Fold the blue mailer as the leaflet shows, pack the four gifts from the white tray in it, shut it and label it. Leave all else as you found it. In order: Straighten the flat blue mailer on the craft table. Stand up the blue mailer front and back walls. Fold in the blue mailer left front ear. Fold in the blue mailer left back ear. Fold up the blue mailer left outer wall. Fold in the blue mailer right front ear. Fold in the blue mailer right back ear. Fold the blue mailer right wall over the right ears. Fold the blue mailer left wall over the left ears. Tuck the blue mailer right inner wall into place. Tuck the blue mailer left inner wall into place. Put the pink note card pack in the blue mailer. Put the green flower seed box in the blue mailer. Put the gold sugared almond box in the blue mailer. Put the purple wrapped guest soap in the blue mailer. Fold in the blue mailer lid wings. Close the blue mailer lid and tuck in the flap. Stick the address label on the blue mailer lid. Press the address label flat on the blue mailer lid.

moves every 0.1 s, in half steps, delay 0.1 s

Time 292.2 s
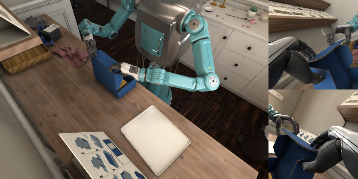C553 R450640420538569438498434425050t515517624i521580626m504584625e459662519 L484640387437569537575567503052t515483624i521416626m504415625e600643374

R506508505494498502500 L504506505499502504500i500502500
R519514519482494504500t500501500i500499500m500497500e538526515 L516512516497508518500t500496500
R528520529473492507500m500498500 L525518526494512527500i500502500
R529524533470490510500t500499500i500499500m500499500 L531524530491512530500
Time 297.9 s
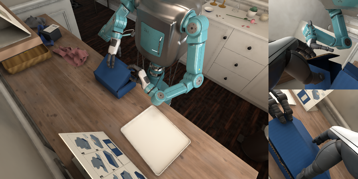C553 R477655424501600502460503408091t515494624i521598626m504602625e454650494 L501660403421534552508589454052t514483624i521419626m503414626e598668401

R500512500498492501500i500500499 L529456459494498489500t500501500i500499500m501502499
Rt500502500i501505499m500495500 L511470469491496478500t500504500m500499499
Rt500506501i501502499m500499500 L490486480486492471500t501507501i500497500m500496500
R500504500 L481494485485492467500t501507501m500498500
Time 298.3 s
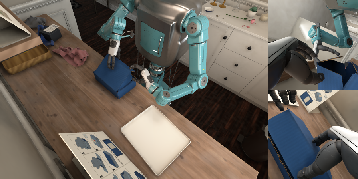C553 R477657424500600501464501407086t515498624i521599626m504597625e454651496 L504653396425545548519584450053t514485624i521418626m504416625e602662393

Rt500506500i500499500m500499500 L480494483485492465500t501506500i500497500m500498500
R500502500t500504500 L482492483485492467500
Ri500499500m500498500 L482492483485492467500t500503500i500497500m500498500
Rt500503500m500498500 L481494485485492467500
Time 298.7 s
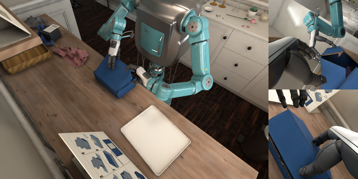C553 R477657424500600501464501407079t515503625i521597627m504597625e454651496 L501653392436567537542571443063t515492624i521415626m504414626e602654383

Ri500499500m500498500 L481494485483492466500t500503500i500497500m500498500
Rt500503500 L481494485483490468500
Rt500503500i500499499m500498500 L478494484485490467500t500503500i500497500m500497500e470454459
L478496484485492467500
